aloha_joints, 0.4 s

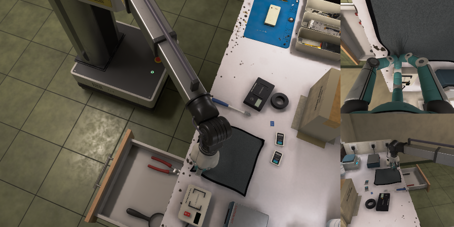R joints 43 197 197 -11 -80 -12, 664 -629 284, 0 -26 -97, 87 -48 13, 0, tips 0 -7 145, 9 6 146, -2 3 145. Torso joints 532. Camera 637 -836 1242, -14 35 -93, 93 36 0
[0.744, 0.197, 0.197, -0.198, -1.394, -0.212, 0.00, 0.000, -0.007, 0.145, 0.009, 0.006, 0.146, -0.002, 0.003, 0.145, 0.532]

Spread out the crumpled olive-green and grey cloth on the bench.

[0.642, 0.163, 0.163, -0.553, -1.190, 0.001, 0.22, 0.000, 0.016, 0.129, -0.021, -0.012, 0.119, 0.026, -0.015, 0.117, 0.532]
